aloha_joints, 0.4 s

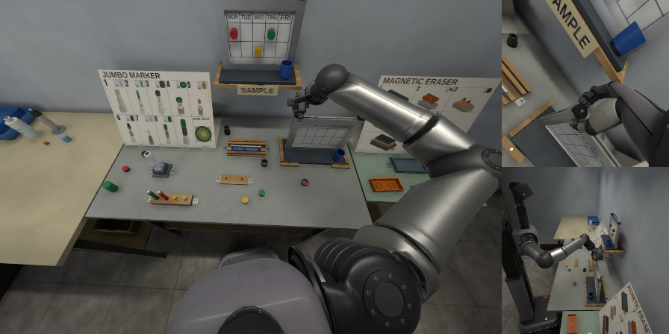R joints 107 71 80 106 -108 -68 46, 533 -271 1005, -2 0 -100, 99 -12 -2, 28, tips 12 18 104, 20 59 105, 5 60 105, -8 34 50. Torso joints 754. Base. Head -12 59. Camera 117 -16 1411, 51 -10 -86, -20 -98 0
[1.867, 1.237, 1.403, 1.853, -1.885, -1.195, 0.800, 0.35, 0.012, 0.018, 0.104, 0.020, 0.059, 0.105, 0.005, 0.060, 0.105, -0.008, 0.034, 0.050, 0.754, 0.000, 0.000, 0.000, -0.206, 1.028]

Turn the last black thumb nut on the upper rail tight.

[1.741, 1.197, 1.529, 1.491, -1.152, -1.161, -0.643, 0.38, 0.012, 0.018, 0.104, 0.020, 0.060, 0.105, 0.005, 0.061, 0.105, -0.008, 0.034, 0.055, 0.754, 0.000, 0.000, -0.001, -0.205, 1.028]
